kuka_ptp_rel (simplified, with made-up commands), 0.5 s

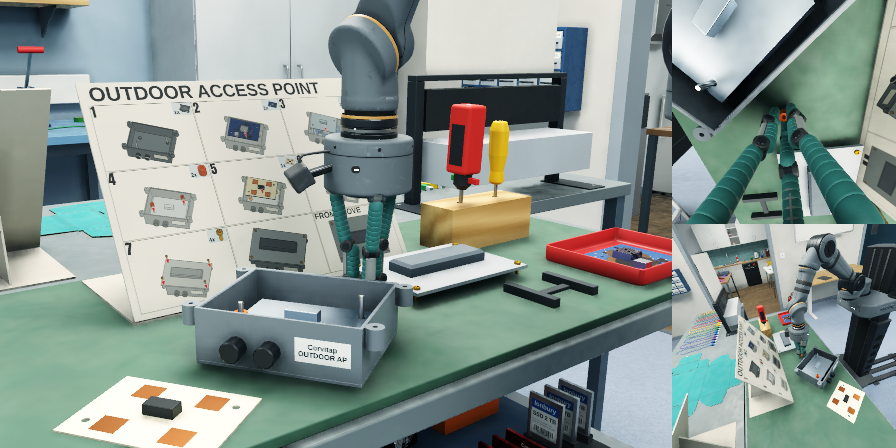R joints -35 19 43 111 -7 30 64, 532 193 26, 1 0 -100, 82 57 1, 12. Torso joints 801. Camera -75 696 314, 77 -59 -24, -60 -80 1

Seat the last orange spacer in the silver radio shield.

PTP_REL {A1 0.56, A2 -0.94, A3 -6.33, A4 -0.24, A5 -2.11, A6 7.66, A7 -1.59}
GRIP(7.4)
